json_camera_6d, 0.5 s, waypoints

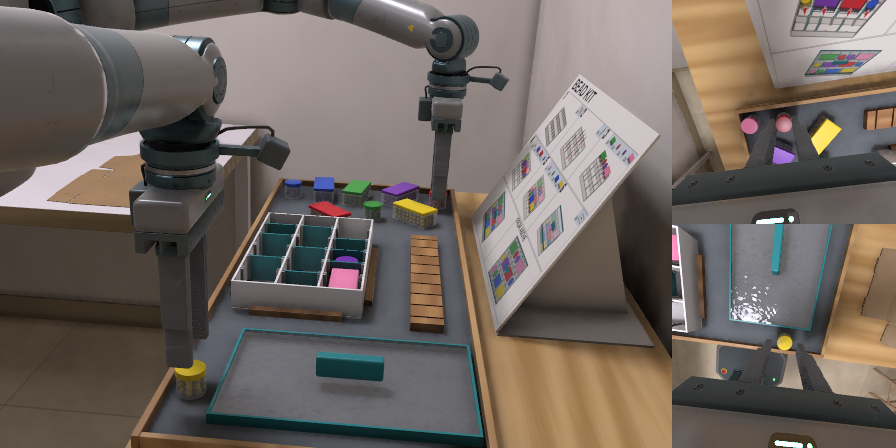R -146 115 733, -3 93 35, -10 35 -93, 45. L 178 -60 1292, -4 94 35, -10 35 -93, 29. Camera 1228, 4 -94 -35
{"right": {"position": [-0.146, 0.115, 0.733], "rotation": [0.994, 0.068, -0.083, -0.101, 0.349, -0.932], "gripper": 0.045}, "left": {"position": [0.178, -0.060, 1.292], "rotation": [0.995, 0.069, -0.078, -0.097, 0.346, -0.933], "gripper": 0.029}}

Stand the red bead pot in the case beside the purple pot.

{"right": {"position": [-0.146, 0.114, 0.733], "rotation": [0.994, 0.068, -0.083, -0.101, 0.350, -0.931], "gripper": 0.045}, "left": {"position": [0.152, -0.093, 1.228], "rotation": [0.995, 0.068, -0.078, -0.097, 0.346, -0.933], "gripper": 0.000}}
